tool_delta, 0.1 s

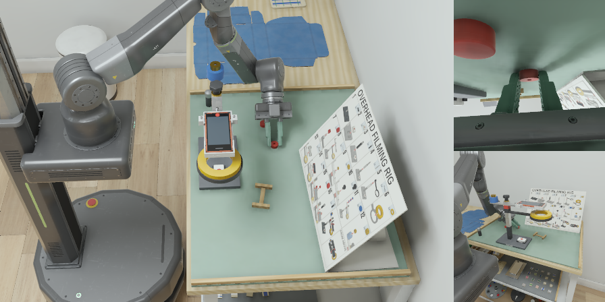R 138 1260 1144, 4 63 -77, 100 0 5, 22. Base. Camera 1285, -1 75 66, 100 1 0

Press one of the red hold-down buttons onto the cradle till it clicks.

R498501498500509500478 B500500500
